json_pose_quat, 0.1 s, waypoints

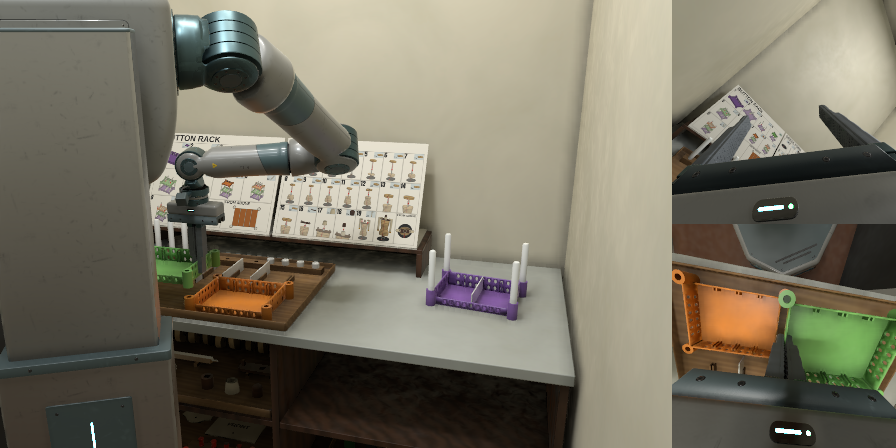R 446 -169 90, 0 0 -100, 48 88 0, 2. L 525 69 347, 74 -56 37, -57 -25 78, 128. Base. Camera -1023 -166 624, 93 -22 -28, -23 -97 0
{"right": {"position": [0.446, -0.169, 0.090], "rotation": [0.002, 0.247, 0.969, 0.002], "gripper": 0.002}, "left": {"position": [0.525, 0.069, 0.347], "rotation": [0.604, 0.554, 0.099, 0.565], "gripper": 0.128}, "base": [0.000, 0.000, 0.000]}

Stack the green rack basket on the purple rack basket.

{"right": {"position": [0.420, -0.235, 0.100], "rotation": [0.000, 0.244, 0.970, -0.001], "gripper": 0.000}, "left": {"position": [0.524, 0.067, 0.347], "rotation": [0.603, 0.556, 0.099, 0.563]}}
